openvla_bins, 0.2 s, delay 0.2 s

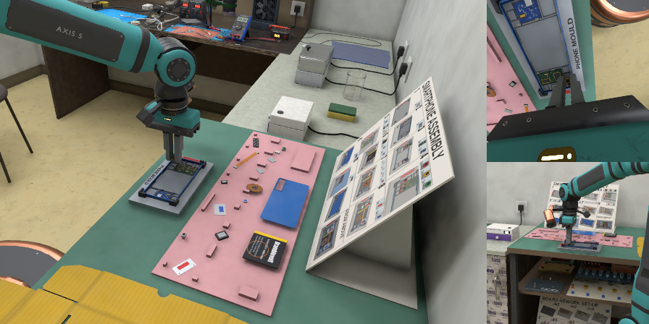R -163 -15 866, -8 83 55, -95 -23 21, 11. Camera 523, 9 -83 -55

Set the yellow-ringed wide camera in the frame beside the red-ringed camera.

128 131 130 128 128 128 19
